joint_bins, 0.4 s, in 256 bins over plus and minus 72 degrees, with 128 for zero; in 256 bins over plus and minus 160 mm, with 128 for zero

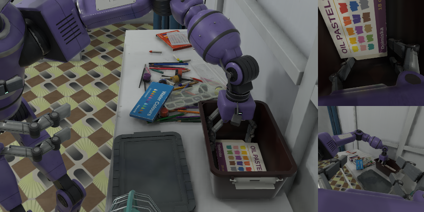R joints 66 48 13 114 -56 77 -19, 493 -69 365, -7 100 -7, 98 6 -17, 128. L joints -51 136 61 74 -64 67 -32, 624 414 26, 0 0 -100, -71 -71 0, 104. Torso joints 367. Camera 960 -269 693, -55 59 -59, 73 68 0

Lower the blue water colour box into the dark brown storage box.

128 128 128 128 128 128 128 255 138 125 128 129 128 138 128 208 128
